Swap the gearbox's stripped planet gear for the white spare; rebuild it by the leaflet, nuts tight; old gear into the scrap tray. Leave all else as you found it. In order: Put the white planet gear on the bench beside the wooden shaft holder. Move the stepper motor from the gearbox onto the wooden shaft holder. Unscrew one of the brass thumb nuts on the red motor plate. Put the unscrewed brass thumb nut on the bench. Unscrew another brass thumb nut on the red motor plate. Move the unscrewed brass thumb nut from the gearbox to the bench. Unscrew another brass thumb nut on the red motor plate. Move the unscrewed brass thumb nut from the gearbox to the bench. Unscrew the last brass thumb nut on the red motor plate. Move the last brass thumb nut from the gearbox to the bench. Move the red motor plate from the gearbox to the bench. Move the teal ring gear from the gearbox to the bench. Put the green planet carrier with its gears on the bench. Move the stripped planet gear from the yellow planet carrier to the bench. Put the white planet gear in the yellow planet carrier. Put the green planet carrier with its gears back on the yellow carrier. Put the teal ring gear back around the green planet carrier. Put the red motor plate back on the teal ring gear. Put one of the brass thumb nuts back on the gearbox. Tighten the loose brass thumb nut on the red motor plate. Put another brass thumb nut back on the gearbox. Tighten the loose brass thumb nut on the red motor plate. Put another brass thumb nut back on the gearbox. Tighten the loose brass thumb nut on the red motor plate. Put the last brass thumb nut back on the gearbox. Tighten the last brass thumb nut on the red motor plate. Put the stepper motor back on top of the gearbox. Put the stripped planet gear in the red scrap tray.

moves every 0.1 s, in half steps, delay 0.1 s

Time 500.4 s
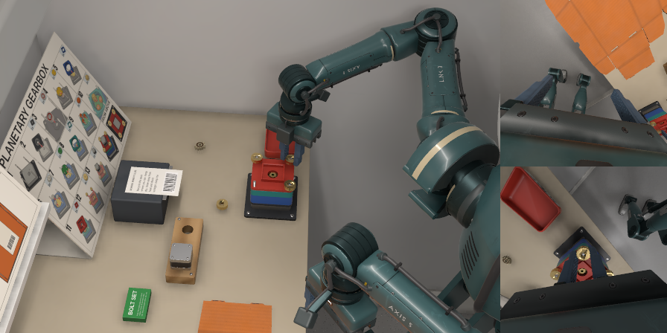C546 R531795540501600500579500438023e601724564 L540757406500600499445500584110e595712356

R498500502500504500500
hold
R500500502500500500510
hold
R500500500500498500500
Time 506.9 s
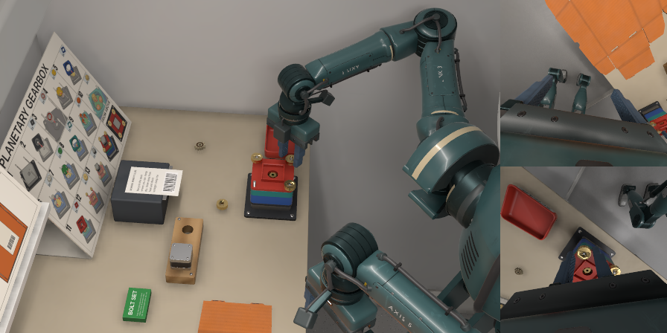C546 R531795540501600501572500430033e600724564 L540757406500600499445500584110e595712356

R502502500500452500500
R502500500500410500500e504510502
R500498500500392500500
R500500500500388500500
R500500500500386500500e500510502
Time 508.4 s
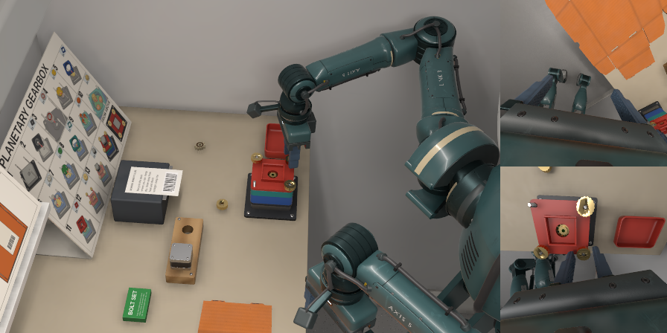C546 R531795540501600501469499595033e601730565 L540757406500600499445500584110e595712356

R500500502500386500500
R500500500500386500500e498504500
R500500500500388500500
R500500500500386500500e502512502
R500500500500386500500
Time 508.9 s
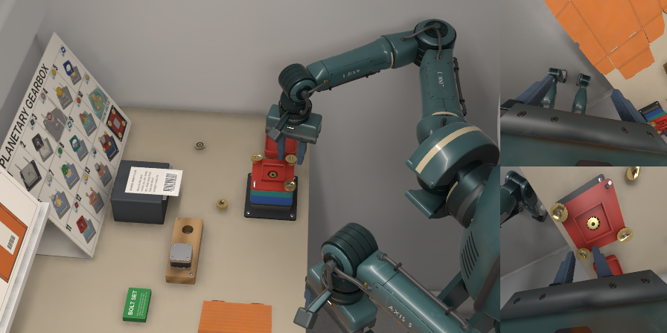C546 R531795541500600501402500520033e601732565 L540757406500600499445500584110e595712356

R500500500500386500500
R500500500500386498500e496504500
R500500500500388498500
R498500498498388500500e502510502
R500500500498386500500
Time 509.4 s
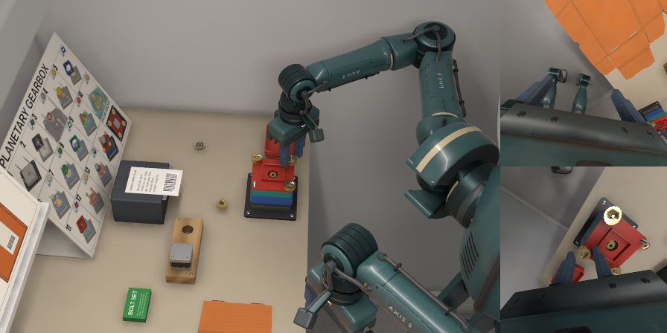C546 R531795541501600501435501424033e601734565 L540757406500600499445500584110e595712356

R500500500500394500480e498506500
R500500500500432500500
hold
hold
R500500500500508500500
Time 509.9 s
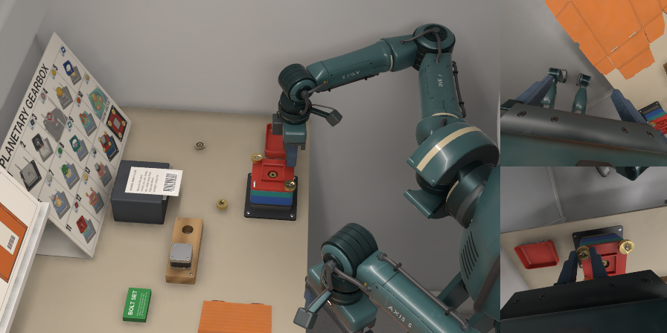C546 R531795540500600500501500400023e602735565 L540757406500600499445500584110e595712356

R500500500500550500500
R500500500502594500500e498500500
R500500500502616500500
R500500500500618500500
R500500500500618500500e502496500
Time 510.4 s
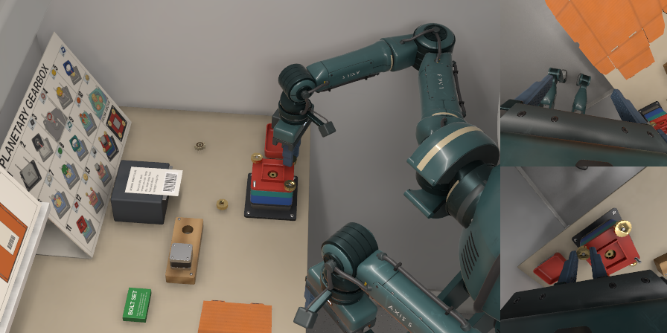C546 R531795540500600501446501416023e602734565 L540757406500600499446500584110e595712356

R500500500500618500500
R500500500500620500500e496496498
R500500500502620500500
R500500500502620500500e500496500
R500500500500620500500
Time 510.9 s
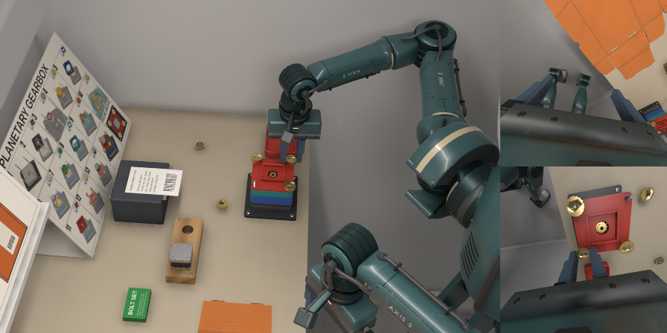C546 R531795541500600501400500510023e602732565 L540757406500600499445500584110e595712356

R498500500500618500500
R498500500500618500500e500496500
R498500500500620500500
R498500500500620500500e502494500
R498500500502620500500
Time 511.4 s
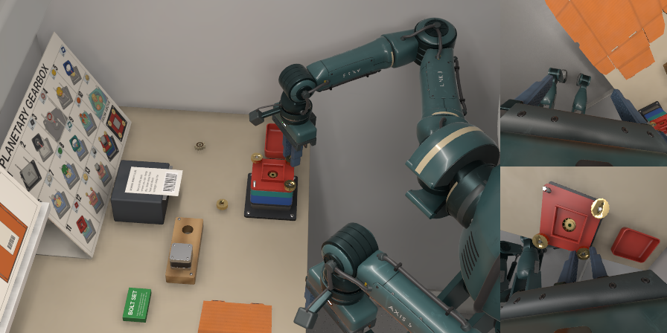C546 R532795540501600500464500593023e601731565 L540757406500600499445500584110e595712356

R498500500502620500500e500492500
R498500500502620500500
R498500500502620502500e498494498
R498500502502620502500
R498500502502620500500e496492498
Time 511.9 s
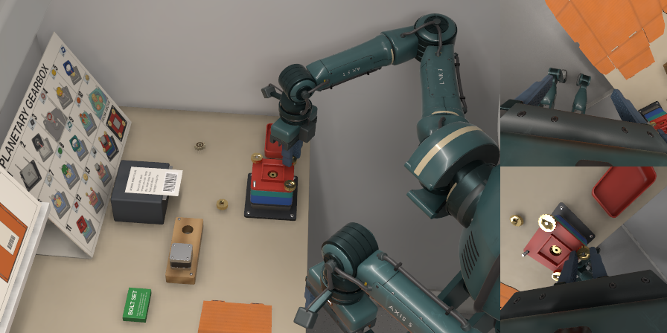C546 R531795540501600500568499574023e601728564 L540757406500600499445500584110e595712356

R498500502502620500500
R498500502502610500500e496490498
R498498502500570500500
R498498502500528500500
hold
